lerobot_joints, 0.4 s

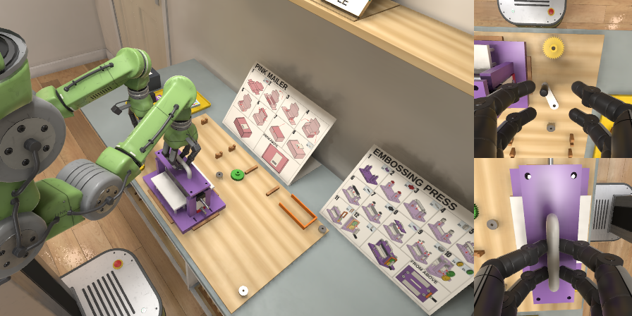R joints -23 -30 82 54 129 137 -30, 420 -52 187, -3 0 -100, -100 -1 3, 6, tips 18 -11 145, 18 12 146, -18 12 146, -18 -11 145. L joints -10 -36 70 76 55 -142 -25, 401 143 173, 0 0 -100, 0 100 0, 41, tips 19 29 147, 18 -28 146, -18 -28 146, -18 28 146. Torso joints 824. Base. Camera 119 -595 895, 47 48 -74, 78 -63 9
{"right_j1.pos": -22.7, "right_j2.pos": -29.7, "right_j3.pos": 82.0, "right_j4.pos": 53.5, "right_j5.pos": 128.8, "right_j6.pos": 137.3, "right_j7.pos": -29.6, "right_grip.pos": 5, "right_thumb_x.pos": 18.5, "right_thumb_y.pos": -10.6, "right_thumb_z.pos": 144.8, "right_index_x.pos": 18.4, "right_index_y.pos": 11.8, "right_index_z.pos": 145.7, "right_middle_x.pos": -18.4, "right_middle_y.pos": 11.6, "right_middle_z.pos": 145.7, "right_ring_x.pos": -18.4, "right_ring_y.pos": -10.8, "right_ring_z.pos": 145.1, "left_j1.pos": -9.9, "left_j2.pos": -36.4, "left_j3.pos": 70.3, "left_j4.pos": 75.9, "left_j5.pos": 54.9, "left_j6.pos": -141.6, "left_j7.pos": -25.1, "left_grip.pos": 32, "left_thumb_x.pos": 18.7, "left_thumb_y.pos": 28.6, "left_thumb_z.pos": 146.8, "left_index_x.pos": 18.4, "left_index_y.pos": -28.3, "left_index_z.pos": 146.3, "left_middle_x.pos": -18.4, "left_middle_y.pos": -28.0, "left_middle_z.pos": 146.3, "left_ring_x.pos": -18.4, "left_ring_y.pos": 28.3, "left_ring_z.pos": 146.3, "t1.pos": 824.1, "forward.pos": 0.0, "left.pos": 0.0, "turn_left.pos": 0.0}

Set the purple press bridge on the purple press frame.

{"right_j1.pos": -22.7, "right_j2.pos": -29.7, "right_j3.pos": 81.4, "right_j4.pos": 53.9, "right_j5.pos": 129.2, "right_j6.pos": 136.7, "right_j7.pos": -29.2, "right_grip.pos": 0, "right_thumb_x.pos": 18.4, "right_thumb_y.pos": 19.3, "right_thumb_z.pos": 124.9, "right_index_x.pos": 18.4, "right_index_y.pos": -33.3, "right_index_z.pos": 111.7, "right_middle_x.pos": -18.4, "right_middle_y.pos": -33.4, "right_middle_z.pos": 111.7, "right_ring_x.pos": -18.4, "right_ring_y.pos": 33.0, "right_ring_z.pos": 112.2, "left_j1.pos": -9.8, "left_j2.pos": -36.4, "left_j3.pos": 70.3, "left_j4.pos": 75.9, "left_j5.pos": 54.8, "left_j6.pos": -141.5, "left_j7.pos": -25.1, "left_grip.pos": 33, "left_thumb_x.pos": 18.7, "left_thumb_y.pos": 28.7, "left_thumb_z.pos": 146.7, "left_index_x.pos": 18.4, "left_index_y.pos": -28.4, "left_index_z.pos": 146.3, "left_middle_x.pos": -18.4, "left_middle_y.pos": -28.4, "left_middle_z.pos": 146.1, "left_ring_x.pos": -18.4, "left_ring_y.pos": 28.1, "left_ring_z.pos": 146.0, "t1.pos": 824.2, "forward.pos": 0.0, "left.pos": 0.1, "turn_left.pos": 0.0}
